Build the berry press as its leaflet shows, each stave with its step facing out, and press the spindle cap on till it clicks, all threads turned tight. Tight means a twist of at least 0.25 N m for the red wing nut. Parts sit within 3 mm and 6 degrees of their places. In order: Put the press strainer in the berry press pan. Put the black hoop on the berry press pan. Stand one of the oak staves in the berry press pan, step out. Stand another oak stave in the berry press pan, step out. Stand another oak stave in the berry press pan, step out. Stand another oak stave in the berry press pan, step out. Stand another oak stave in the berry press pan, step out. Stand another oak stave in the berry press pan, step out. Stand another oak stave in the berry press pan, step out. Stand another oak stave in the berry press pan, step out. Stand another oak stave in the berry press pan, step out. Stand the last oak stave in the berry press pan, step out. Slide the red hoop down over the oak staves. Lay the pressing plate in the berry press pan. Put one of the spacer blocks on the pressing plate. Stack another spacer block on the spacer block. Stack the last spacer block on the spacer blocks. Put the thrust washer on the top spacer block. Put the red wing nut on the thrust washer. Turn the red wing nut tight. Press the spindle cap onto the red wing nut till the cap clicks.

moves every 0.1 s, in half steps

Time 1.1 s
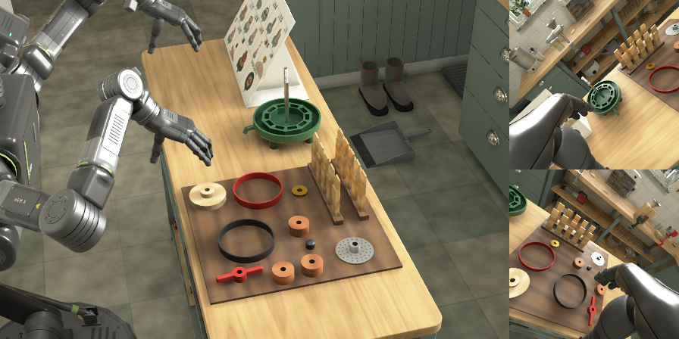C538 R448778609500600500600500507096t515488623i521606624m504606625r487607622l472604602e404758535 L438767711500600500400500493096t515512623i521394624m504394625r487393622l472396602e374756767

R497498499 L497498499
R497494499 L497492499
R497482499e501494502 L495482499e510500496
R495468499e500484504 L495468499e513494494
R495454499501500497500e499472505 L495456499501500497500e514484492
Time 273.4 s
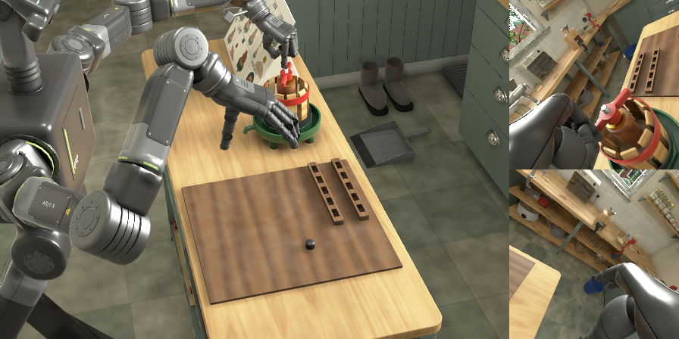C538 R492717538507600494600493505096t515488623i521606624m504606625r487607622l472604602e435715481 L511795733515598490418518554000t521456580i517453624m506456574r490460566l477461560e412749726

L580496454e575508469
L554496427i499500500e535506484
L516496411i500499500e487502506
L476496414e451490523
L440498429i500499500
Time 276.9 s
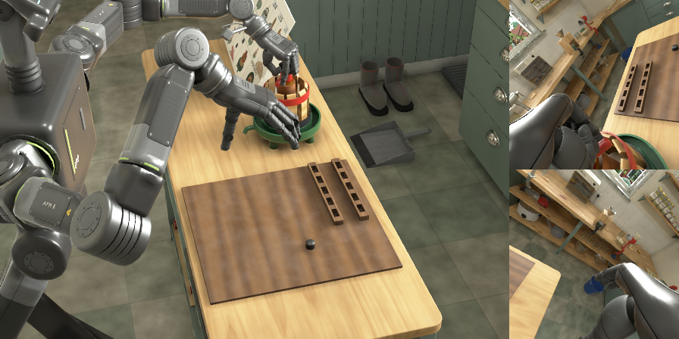C538 R493717538507600494600493505096t515488623i521606624m504606625r487607622l472604602e435715481 L508796711515598490418518555000t521456580i519456623m506456574r490460566l477461560e406746728

L483496503
L483496503
L483498503
L483498503i501507497
L483498506
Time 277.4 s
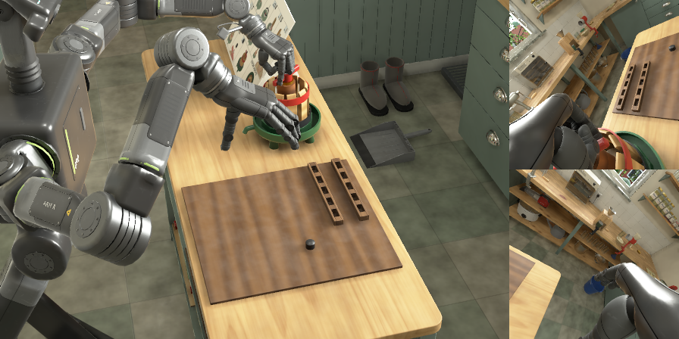C538 R493717538507600494600493505096t515488623i521606624m504606625r487607622l472604602e435715481 L505796712515598490418518554000t521456580i517453624m506456574r490460566l477461560e403745729

L484498505i501508496
L488498503i501509496
hold
Li501509496
L494498501i502510496
hold
Li502511495
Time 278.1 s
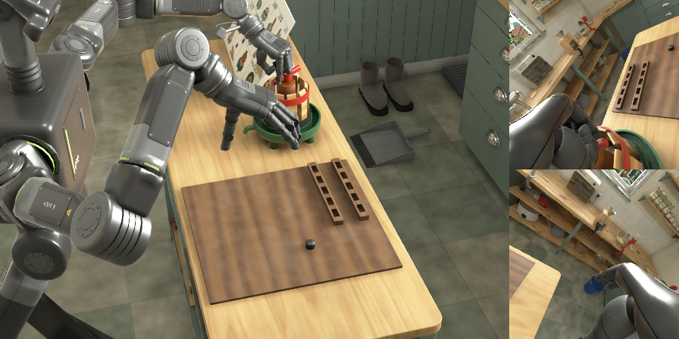C538 R493717538507600494600493505096t515488623i521606624m504606625r487607622l472604602e435715481 L504796713515598490418518554000t521456580i517452624m506456574r490460566l477461560e402744729

Li502513494
hold
hold
L490498504i500512494
L487496506
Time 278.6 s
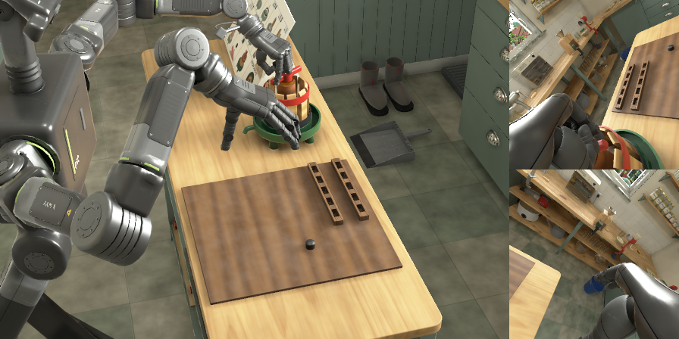C538 R493717538507600494600493505096t515488623i521606624m504606625r487607622l472604602e435715481 L504796713515598490418518554000t521456580i519455623m506456574r490460566l477461560e402744729

L485496509i501513494
L484498512i501512494
L484498512i503513494
L485498514i502511495
L485498514i503511495
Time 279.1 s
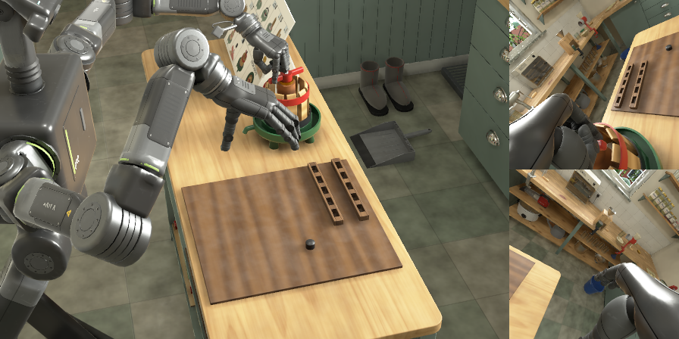C538 R493717537507600494600493505096t515488623i521606624m504606625r487607622l472604602e435715481 L502796714515598490418518555000t521456580i517453624m506456574r490460566l477461560e400743729

L487498513i502512494
L490498511
Li503513494
Li501514493
Li501512494
